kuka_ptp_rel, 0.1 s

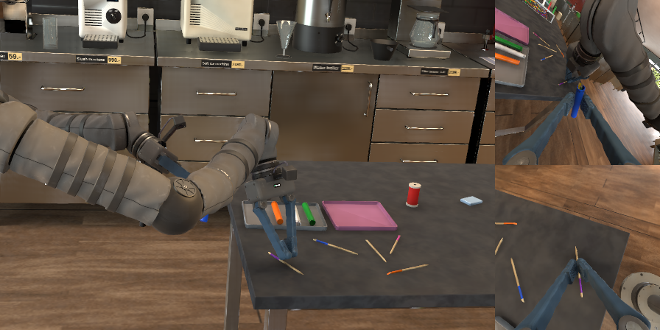R joints 59 34 -55 77 94 -147 -7, 620 -394 28, 2 -50 -87, -100 -3 0, 0. L joints 52 15 -70 99 58 -37 51, 530 -221 119, 32 -89 -32, -71 -45 53, 14. Camera -271 -1370 699, 58 74 -35, 80 -60 7

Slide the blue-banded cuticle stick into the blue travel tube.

R: PTP_REL {A1 1.34, A2 -0.03, A3 -0.78, A4 -0.51, A5 0.46, A6 0.27, A7 -1.01}
L: GRIP(0.2)
